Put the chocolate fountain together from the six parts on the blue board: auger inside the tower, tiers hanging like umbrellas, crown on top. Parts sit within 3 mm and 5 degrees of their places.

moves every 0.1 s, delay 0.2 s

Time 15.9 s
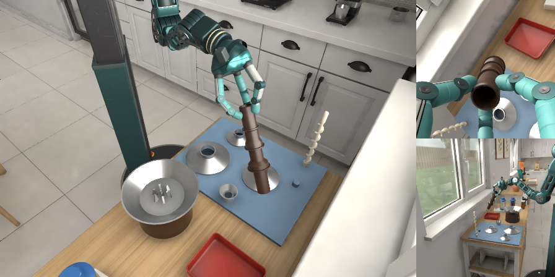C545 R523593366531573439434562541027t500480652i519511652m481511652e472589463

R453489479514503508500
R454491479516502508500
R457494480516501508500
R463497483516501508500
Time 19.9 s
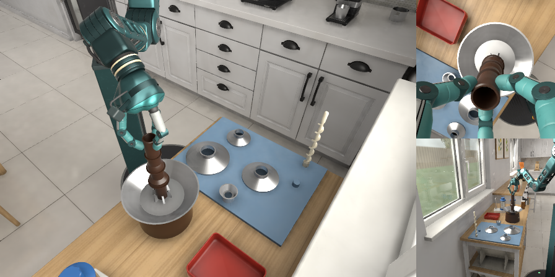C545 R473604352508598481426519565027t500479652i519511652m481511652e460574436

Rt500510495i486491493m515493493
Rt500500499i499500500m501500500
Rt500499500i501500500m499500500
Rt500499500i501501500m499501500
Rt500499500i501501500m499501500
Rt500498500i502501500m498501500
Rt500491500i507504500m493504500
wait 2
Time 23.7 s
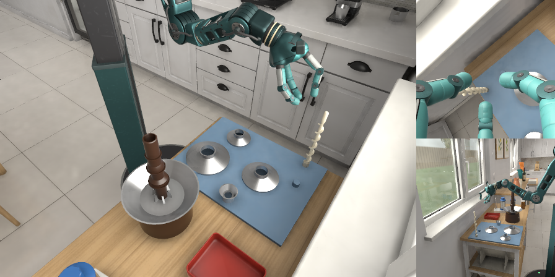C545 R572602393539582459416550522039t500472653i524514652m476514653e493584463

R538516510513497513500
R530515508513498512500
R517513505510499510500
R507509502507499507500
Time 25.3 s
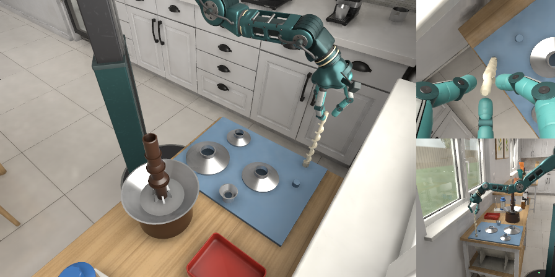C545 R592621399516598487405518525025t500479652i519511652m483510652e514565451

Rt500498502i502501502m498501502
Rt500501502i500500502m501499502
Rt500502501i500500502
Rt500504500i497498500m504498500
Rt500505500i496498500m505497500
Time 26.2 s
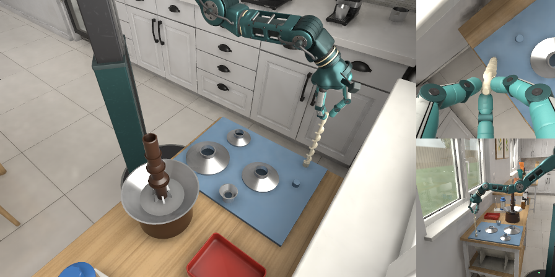C545 R592621399516598487405519525010t500487653i513508653m489506653e514566451

Rt500513492i483490489m518490488
Rt500514492i482490489m518490488
Rt500515492i481489488m520489487
Ri480489487m520489486
Rt500516491
R500498500
R500489500
R500480500499500499500
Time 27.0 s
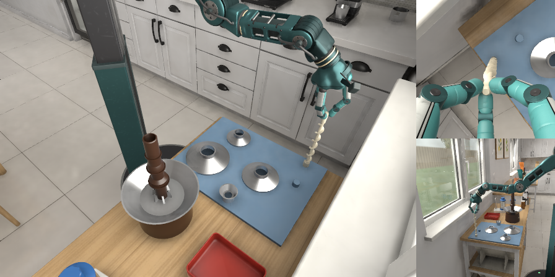C545 R592621399516598487405518525007t500488652i512507652m491505652e514566451

R500475500497500497500
R497474501495501494500
R489472500491501491500
R480470498489502488500
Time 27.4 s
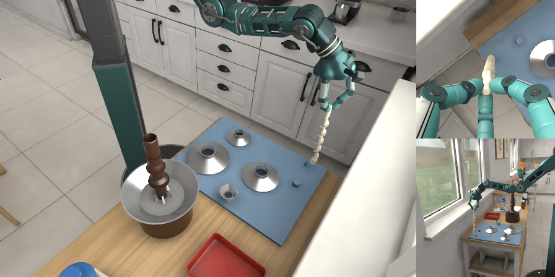C545 R592612399520596483406524525007t500488652i512507652m491505652e512568453

R470470496488503486500
R463470494487504486500
R456472492488504488500
R453473491489505489500
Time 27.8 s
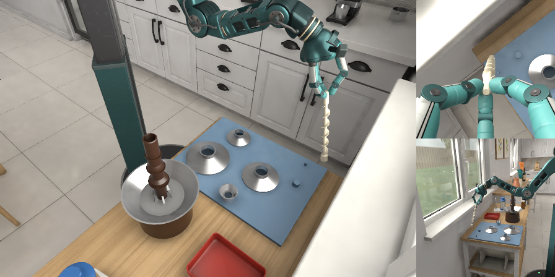C545 R581599397536587466414545522007t500488652i512507652m491505652e498581461

R452474490490505491500
R452474489491506492500
R451475489492506494500
R451476489493506495500
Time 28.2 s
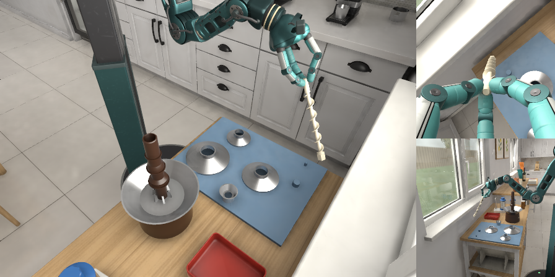C545 R561587393545575451423560521007t500488652i512507652m491505652e484588467

R451476489494507497500
R451476488495508498500
R452476488497508499500
R452476487497507500500
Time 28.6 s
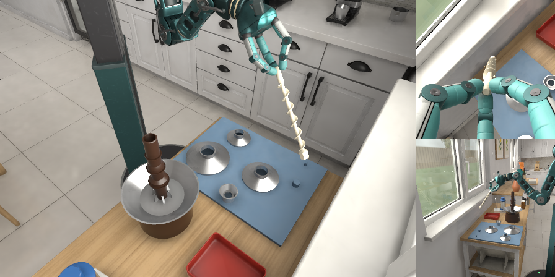C545 R541576388544567440428566522007t500488652i512507652m491505652e476590470

R452476487498507501500
R452477486499508502500
R452476487499508502500
R452476488500508502500
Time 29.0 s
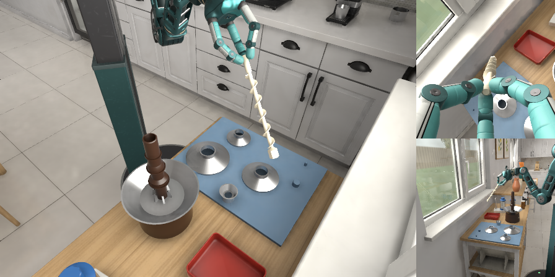C545 R520566382537566434431566528007t500488652i512507652m491505651e472590466

R452476489501508501500
R452475489501508500500
R451475491502507498500
R451475492503507497500i480488486m519489487
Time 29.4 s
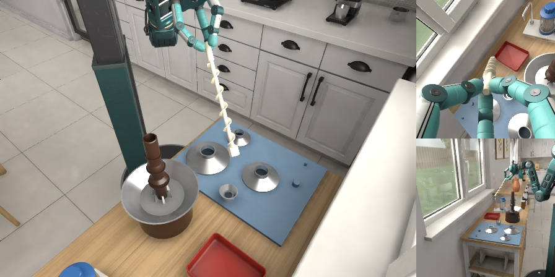C545 R500556377529566431433566535007t500488652i512507652m491505651e468587456

R450476493504507496500
R449477495505506496500
R448480497507506495500
R448483499509506495500
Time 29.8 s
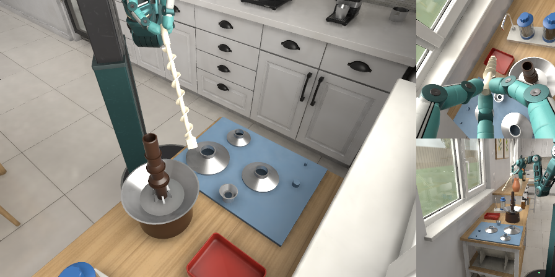C545 R479546374526569432441567545007t500488652i512507651m491505652e457580445

R448487500512505495500
R452492502514504495500
R467497502512503496500
R485501501509501497500
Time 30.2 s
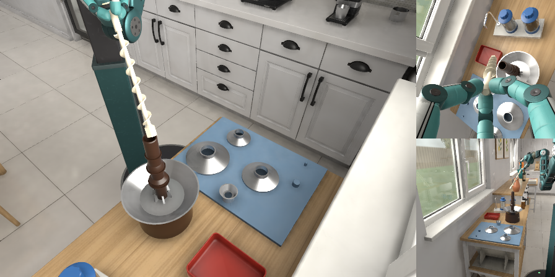C545 R458541375527577442449562559007t500488652i512507651m491505652e441571436

R497501500505500498500
hold
hold
R500500500500501501500
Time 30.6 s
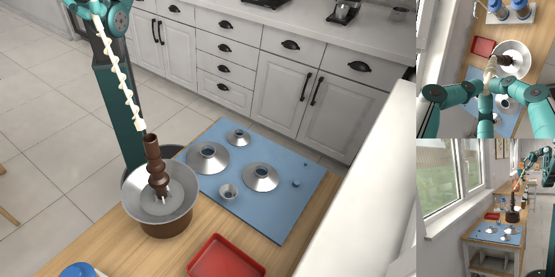C545 R454541375529581449452559565007t500488652i512507651m491505652e437568435

hold
R499500500500500500500
hold
hold
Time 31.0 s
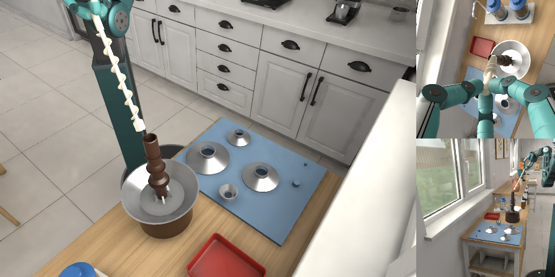C545 R453541375529581449452558566007t500488652i512507651m491505652e437568435

R505502496501500500500
R508504491502499500500
R508505491502499499500
R505506494
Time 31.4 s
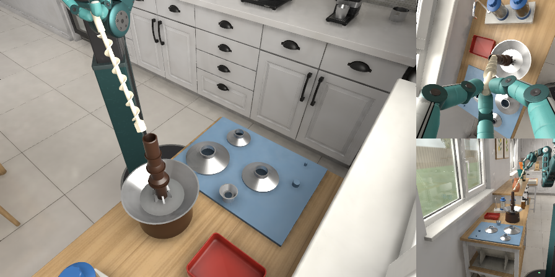C545 R455542373529582450452557566007t500488652i512507651m491505652e439568434

R502506498
R499506501500500500500
R499506502
R499506501
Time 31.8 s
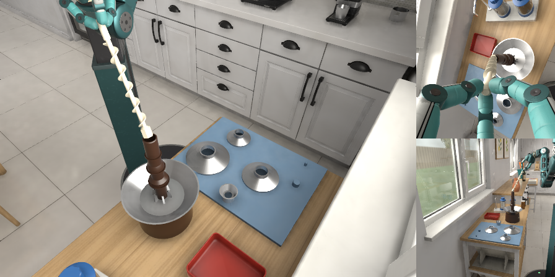C545 R456545372530582451452557567007t500488652i512507651m491505652e440569435

hold
hold
hold
R507497492504500503500
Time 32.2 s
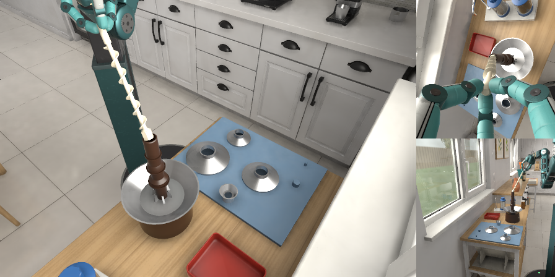C545 R456547372530582451452557567007t500488652i512507651m491505652e440570436

R514494484508500507500
R520492477510500509500
R523493474511500510500
R524494473512500511500
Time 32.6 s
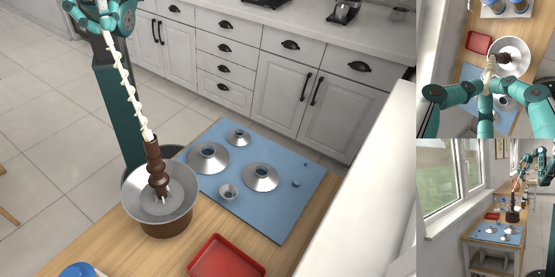C545 R461545367523588459448547571007t500488652i512507651m491505652e445563427

R524497475512500511500
R521503478510500510500
R518509481508499508500
R512517487505496506500
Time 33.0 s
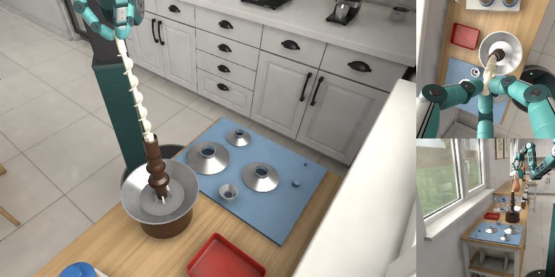C545 R470545356509597476442525578007t500488652i512507651m491505652e457551416

R507524492503493504500i480488486m519490488
R502529496501489502500
R500530499500487500500
R499531501500486500500
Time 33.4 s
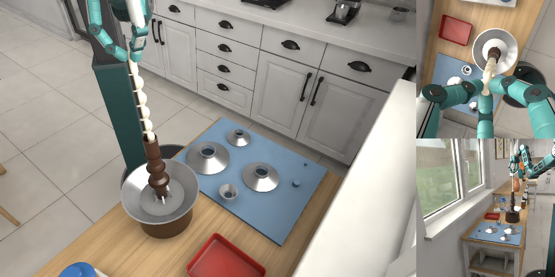C545 R474554352505598482433516573007t500488652i512507651m491505652e461552416

R499531500499485500500
R499531500499485499500
R499531500500486499500
R499531500500486500500
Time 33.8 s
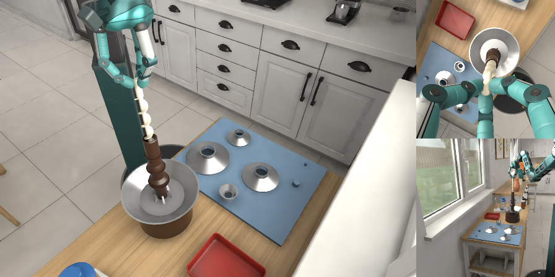C545 R474567352509598483419517557007t500488652i512507651m491505652e458558421

R500531500500485500500
R500531500500485500500
R499530500500486500500
R499527500500488500500
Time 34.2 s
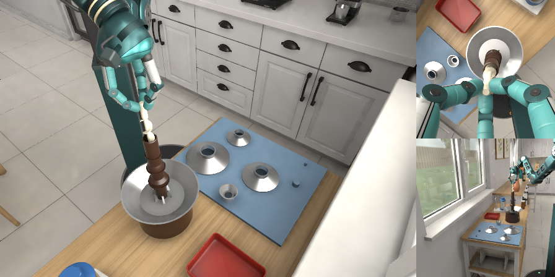C545 R473580352512598486409516539007t500488652i512507651m491505652e456561423

R500523501500490499500
R500517501
R500513500499498500500
R500512500
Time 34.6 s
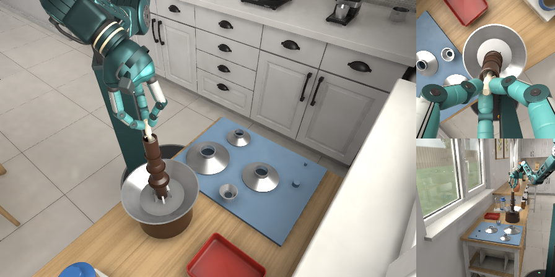C545 R473590353514598488405517526007t500488652i512507651m491505652e455562424

R500511500
R500511500
R500510500
R500507501
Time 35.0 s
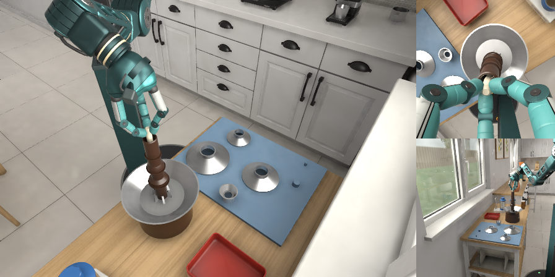C545 R473595352514598487405517525007t500488652i512507651m491505652e456564426

hold
hold
hold
hold
Rt500512493i485490490m514492491
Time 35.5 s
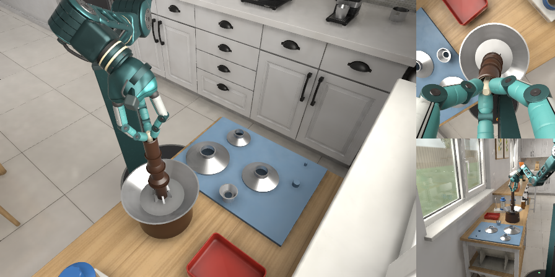C545 R473597352514598487405517525009t500487652i513507652m490506652e456565426

Rt500504498i495497497m505497497
Rt500499500i501500500m499500500
R500499500t500499500
Rt500498500i501501500m499501500
Rt500498500i501501500m498501500
Rt500495500i505503500m493504500
Rt500491500i508505500m490506500
Rt500492500i506504500
hold
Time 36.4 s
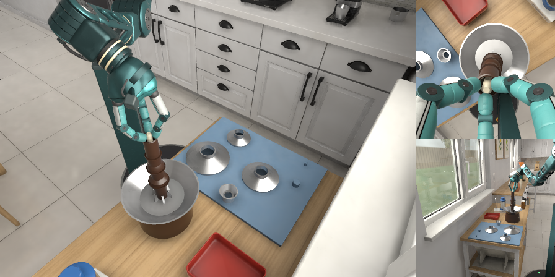C545 R473597352514598487405517525019t500482652i516509652m486508652e456565426

Rt500498500
Rm499501500
hold
R500499500
hold
R500497500
